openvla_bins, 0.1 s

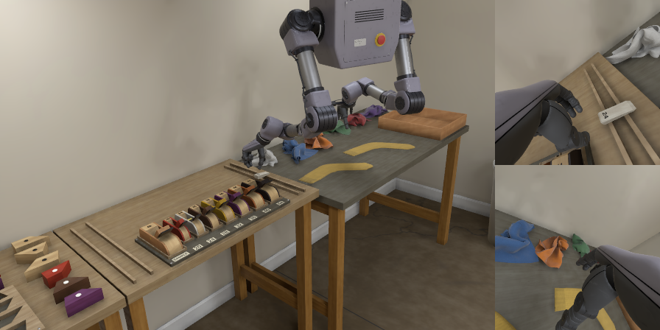R 475 -212 2180, 15 86 49, -9 -48 87, 96, tips 15 -12 123, 26 105 124, 5 106 125, -16 106 122, -40 102 103. L 31 2 1954, 2 94 33, 79 19 -59, 36, tips 15 -21 124, 23 -72 125, 5 -72 125, -11 -40 66, -27 -38 59. Base. Camera 1698, -6 -92 -39

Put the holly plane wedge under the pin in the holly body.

128 128 128 128 128 128 255 128 128 128 128 128 128 128 128 128 128 128 128 128 128 128 131 127 135 131 137 129 97 128 128 128 128 128 128 128 128 128 128 128 128 128 128 128 128 128 128
